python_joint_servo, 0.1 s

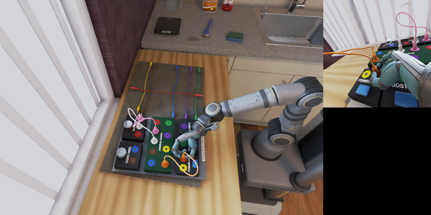R joints 10 1 18 116 89 38 -34, 492 222 953, 0 89 -45, 100 0 0, 6, tips 15 25 91, 16 52 92, 5 34 68. Torso joints 356. Base. Camera 526 507 1623, 9 -61 -79, -99 -14 -1
arm.servo_j([0.167, 0.016, 0.316, 2.027, 1.555, 0.661, -0.591])
arm.gripper.move(0.006)
arm.move_thumb(0.015, 0.025, 0.091)
arm.move_index(0.016, 0.052, 0.092)
arm.move_middle(0.005, 0.034, 0.068)
torso.move(0.356)
base.move(0.000, 0.000, 0.000)

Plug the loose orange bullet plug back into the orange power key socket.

arm.servo_j([0.169, 0.003, 0.313, 2.022, 1.536, 0.668, -0.564])
arm.move_thumb(0.015, 0.026, 0.091)
arm.move_index(0.015, 0.053, 0.092)
arm.move_middle(0.005, 0.036, 0.064)
